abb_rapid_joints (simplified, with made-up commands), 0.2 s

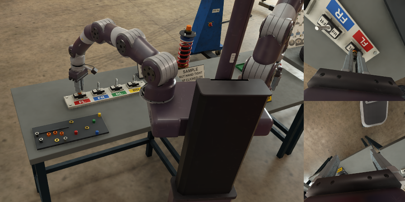R joints 40 17 20 128 0 15 -40, 269 -365 229, 0 0 -100, 0 100 0, 94. L joints 38 76 7 55 0 42 19, 471 513 68, 0 0 -100, -84 54 0, 14. Torso joints 885. Base. Camera -859 378 1013, 78 -15 -60, -12 -99 9
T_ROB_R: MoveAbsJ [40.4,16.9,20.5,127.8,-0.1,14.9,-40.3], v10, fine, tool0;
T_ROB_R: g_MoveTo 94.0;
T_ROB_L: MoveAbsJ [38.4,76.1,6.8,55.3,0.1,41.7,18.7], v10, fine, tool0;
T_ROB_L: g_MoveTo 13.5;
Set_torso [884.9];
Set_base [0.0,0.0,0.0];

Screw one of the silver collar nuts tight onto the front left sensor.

T_ROB_L: MoveAbsJ [38.4,76.7,6.7,54.2,0.3,42.9,-10.5], v30, fine, tool0;
T_ROB_L: g_MoveTo 8.5;
Set_base [0.1,0.3,0.0];
